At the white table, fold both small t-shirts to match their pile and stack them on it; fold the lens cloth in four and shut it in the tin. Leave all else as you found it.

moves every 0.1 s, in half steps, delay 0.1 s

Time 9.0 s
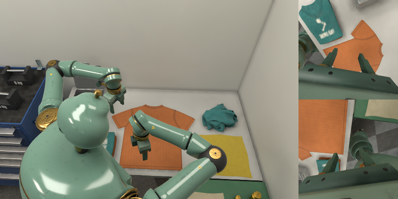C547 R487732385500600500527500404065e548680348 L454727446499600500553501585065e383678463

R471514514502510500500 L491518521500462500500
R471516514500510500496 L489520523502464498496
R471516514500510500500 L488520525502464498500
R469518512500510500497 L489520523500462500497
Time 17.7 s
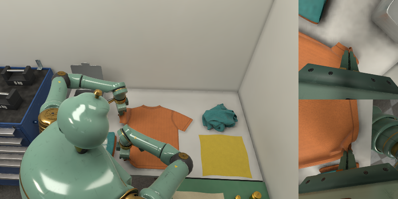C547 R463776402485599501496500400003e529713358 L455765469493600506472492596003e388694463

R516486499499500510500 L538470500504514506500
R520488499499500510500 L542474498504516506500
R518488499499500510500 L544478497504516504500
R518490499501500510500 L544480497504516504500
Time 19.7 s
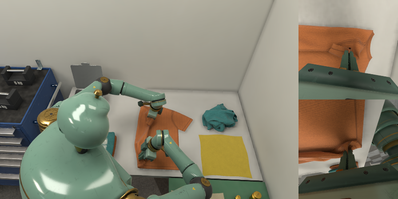C547 R484778402447585502496500400003e544721335 L500773468483595527532479592003e441697453

R506512500502500508500 L516534499504514502500
R502510500502500506500 L510526499504510502500
R502506498500500504500 L506516498502506502500
L502508498
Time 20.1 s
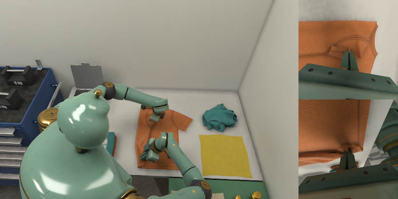C547 R485780402443582503496500400003e543723334 L502779468483594531540478589003e444701450

hold
hold
hold
R492502500 L494500500
R482502499 L490500501
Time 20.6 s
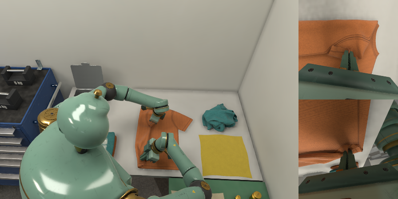C547 R485780402443582502496500400003e543723334 L502779467483594531540478589003e444701450

R478502497 L486502501
R478502497 L486502499
R478502497 L486502499
R480500499 L488502499
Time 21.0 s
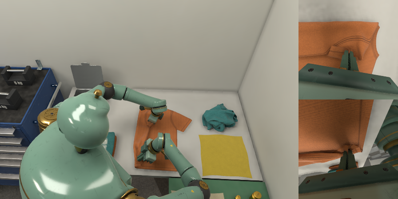C547 R480780401443582502496500400003e542724335 L499779468483594531540478589003e442701452

R488500499 L492502502
hold
hold
hold
R498500500500500500514 L498500500500502500514
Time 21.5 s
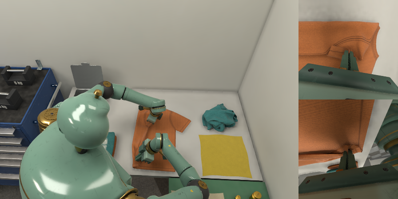C547 R479780401443582502496500400003e541724335 L499780468483594531540478589003e441701452

R498500500500500500510 L498500500500502500510
L500502500500500500500
hold
hold
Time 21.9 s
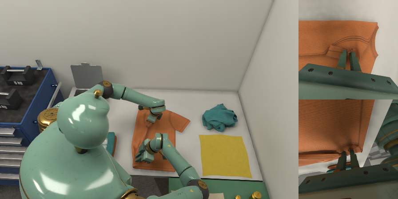C547 R479780401443582502496500400013e541724335 L498780468483594531540478589013e441701452

hold
R500500500500500500513 L500500498500500500513
hold
hold
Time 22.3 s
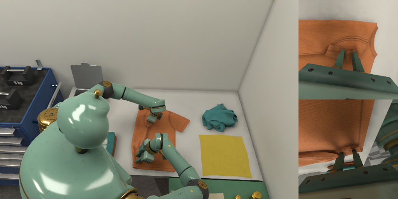C547 R479780401443582502496500400026e541724335 L499779468483594531540478589026e441701452

hold
R500500500500500500514 L498504500500500500514
hold
L498506498
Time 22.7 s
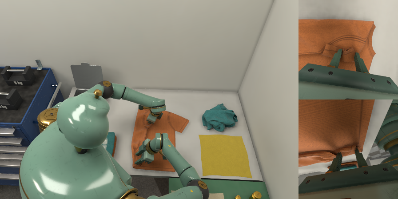C547 R479780401443582502496500400040e541724335 L499779468483594531540478589039e441701452

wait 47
R504492500 L500496496
R512476499 L503478488
R522460497 L507458484
R530450496500500498500 L511442487
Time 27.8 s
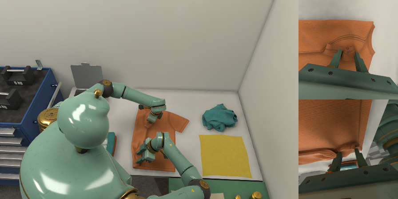C547 R481776401443582503496500400040e544722335 L499774466483594531540478589040e441698453

R538444496498500494500e522468493 L513436491496500498500
R542446495499500486500 L514438495490502495500
R545450493499498478500 L516440495485502491500
R545456493498498472500 L516446495479502489500
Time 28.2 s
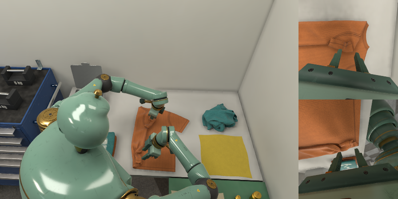C547 R491764400451587502496501400040e549713334 L502761464487596525540482590040e439690455

R545460493498500468500 L516450495477502489500
R543464493498500466500 L514458497475502488500
R541468490498500468500 L512462495477502489500
R533474492498500472500 L510470495481502489500
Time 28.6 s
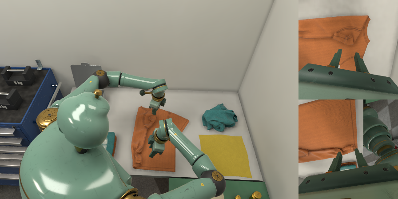C547 R500756399473596501496500400040e553700336 L506752463496600507541495591040e436687457

R524482495497500480500 L508478496485500491500
R512490499499498490500
hold
R498498498500500500500
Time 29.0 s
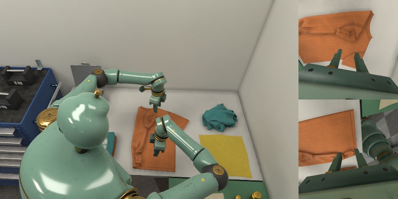C547 R503754398482598500496500400040e553696337 L507749463500600500541500591040e435687458

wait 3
R500500500
hold
L498500498
hold
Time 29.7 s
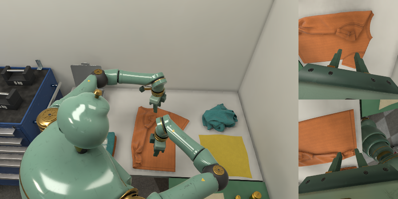C547 R503754398482598500496500400040e553696337 L507749463500600500541500591040e435687458

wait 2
B501499500
B505498500
B511496500
B515494500
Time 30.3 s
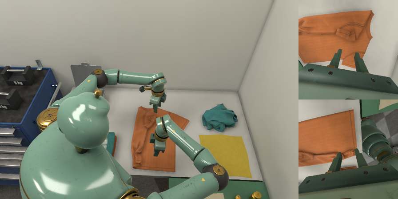C547 R504753398482598501496500400040e555696338 L508749463500600501541499591040e437687459

B516493500
B515494500
B512495500
B507497500
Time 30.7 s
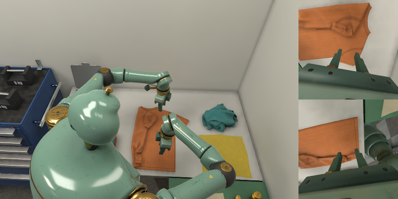C547 R511754401482598500496500400040e562696341 L515749466500600500541500591040e443687461

hold
hold
hold
R500500498500496500500 L502500498502506500500
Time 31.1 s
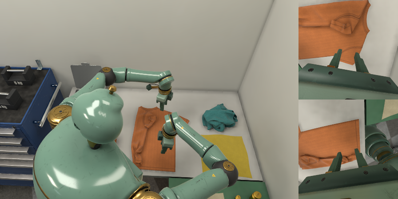C547 R512754402482598500496500400040e562696341 L516749466500600500541500591040e444687461

R504500496500490500497 L506500496502512500500
R504498494502482498500 L510498495504518500500
R504498492502476496500 L512498495504526502497
R507500490502472496500 L516500493506532502500
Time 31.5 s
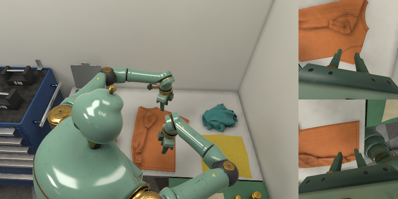C547 R513754401483599500506501400037e563694341 L518749466500600503551498586040e446686460

R509502490502470498500 L518500493506534500500
R509502490504470498500 L518500493506536500500
R507500490502468498497 L516502493508536502500
R507500490502468496500 L516502493508536502500
